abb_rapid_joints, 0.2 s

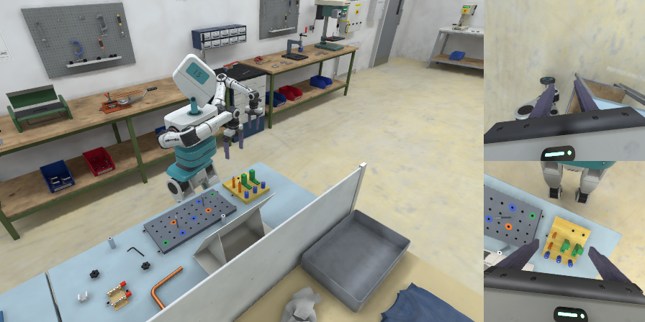R joints 115 14 -87 97 -65 95 -95, 373 -1 267, 0 0 -100, 0 100 0, 128. L joints 51 132 -52 132 113 -78 106, 202 470 183, 0 0 -100, 99 17 0, 50. Torso joints 358. Base. Camera 1239 -1114 1147, -49 67 -56, 81 58 -2
T_ROB_R: MoveAbsJ [114.6,14.0,-87.4,97.1,-65.1,95.1,-95.2], vmax, fine, tool0;
T_ROB_R: g_MoveTo 128.0;
T_ROB_L: MoveAbsJ [50.9,132.0,-52.2,131.8,113.2,-78.4,105.9], vmax, fine, tool0;
T_ROB_L: g_MoveTo 50.0;
Set_torso [357.5];
Set_base [0.0,0.0,0.0];

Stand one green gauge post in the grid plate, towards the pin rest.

T_ROB_R: MoveAbsJ [114.6,13.7,-87.4,96.9,-65.1,95.2,-95.1], vmax, fine, tool0;
T_ROB_L: MoveAbsJ [51.2,132.2,-52.4,131.8,113.2,-78.3,105.6], vmax, fine, tool0;
Set_base [0.0,0.0,-1.5];
